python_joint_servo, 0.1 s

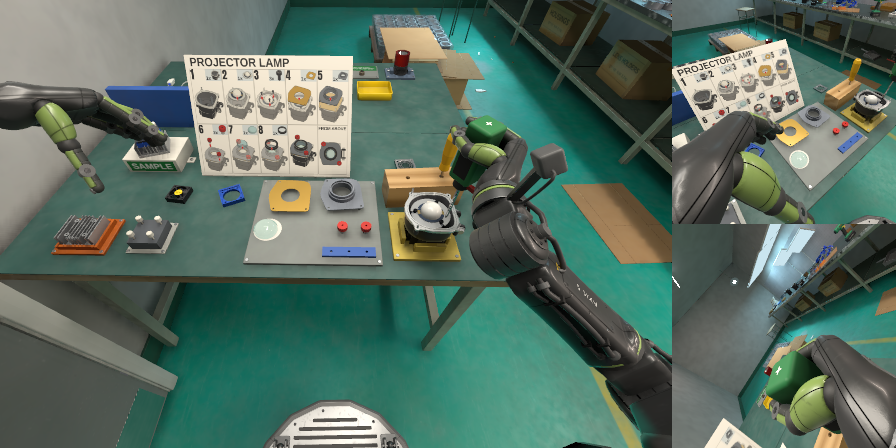R joints 22 41 -30 137 -23 -75 148, 512 -217 286, 90 43 1, 43 -90 -2, 10, tips 14 29 123, 22 57 124, 5 51 124, -12 56 121, -28 74 109. L joints 54 71 -26 100 111 -79 17, 440 293 287, -21 -54 -82, -93 36 1, 96, tips 15 12 123, 21 -106 124, 4 -106 125, -13 -107 122, -28 -104 102. Torso joints 398. Base. Head -1 51. Camera 98 0 553, 63 -1 -78, -2 -100 0
right.servo_j([0.390, 0.713, -0.531, 2.390, -0.406, -1.307, 2.583])
right.gripper.move(0.010)
right.move_thumb(0.014, 0.029, 0.123)
right.move_index(0.022, 0.057, 0.124)
right.move_middle(0.005, 0.051, 0.124)
right.move_ring(-0.012, 0.056, 0.121)
right.move_little(-0.028, 0.074, 0.109)
left.servo_j([0.938, 1.235, -0.460, 1.740, 1.935, -1.386, 0.292])
left.gripper.move(0.096)
left.move_thumb(0.015, 0.012, 0.123)
left.move_index(0.021, -0.106, 0.124)
left.move_middle(0.004, -0.106, 0.125)
left.move_ring(-0.013, -0.107, 0.122)
left.move_little(-0.028, -0.104, 0.102)
torso.move(0.398)
base.move(0.000, 0.000, 0.000)
head.move(-0.015, 0.887)

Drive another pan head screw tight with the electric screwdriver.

right.servo_j([0.392, 0.713, -0.531, 2.391, -0.401, -1.309, 2.580])
right.gripper.move(0.000)
right.move_thumb(0.016, 0.056, 0.114)
right.move_index(0.021, 0.045, 0.120)
right.move_middle(0.005, 0.048, 0.122)
right.move_ring(-0.012, 0.052, 0.120)
right.move_little(-0.027, 0.073, 0.109)
